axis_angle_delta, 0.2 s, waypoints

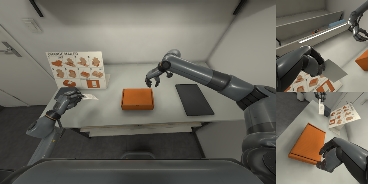R 552 -103 975, -4 -17 -98, 25 95 -18, 24, tips 16 27 124, 25 67 125, 6 67 125, -14 67 121. L 446 347 985, 77 -39 -51, -45 24 -86, 0, tips 17 -44 121, 24 -54 124, 6 -56 123, -13 -51 119. Base. Head 0 52. Camera 126 1 1445, 62 0 -79, 0 -100 0

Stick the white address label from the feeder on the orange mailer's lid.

right position: 0.0 0.0 0.0; thumb: 0.0 0.0 0.0; index: 0.0 0.0 0.0; ring: 0.0 0.0 0.0
left position: 1.6 -5.2 0.5; rotation: 0.32 0.47 -0.82 0.6; thumb: 0.5 -1.9 -0.9; index: -0.1 1.6 -0.7; middle: 0.0 0.8 -0.4; ring: 0.0 0.1 0.0
base: 0.0 0.0 0.0
head: -0.5 -0.8
